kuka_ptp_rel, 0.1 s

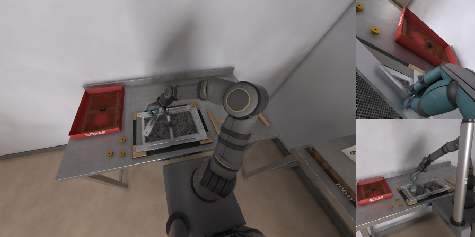R joints 40 31 63 113 7 26 -56, 452 195 72, 0 4 -100, 45 89 4, 0, tips 13 35 104, 20 45 105, 5 45 105. Torso joints 522. Base. Head -12 54. Camera 11 144 629, 57 -12 -81, -20 -98 0

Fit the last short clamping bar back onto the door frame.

PTP_REL {A1 -2.30, A2 1.20, A3 0.16, A4 -1.20, A5 -0.78, A6 1.34, A7 -1.19}
SET_thumb({thumb_x -0.5, thumb_y -1.1, thumb_z 0.4})
SET_index({index_x -0.7, index_y -1.2, index_z -0.8})
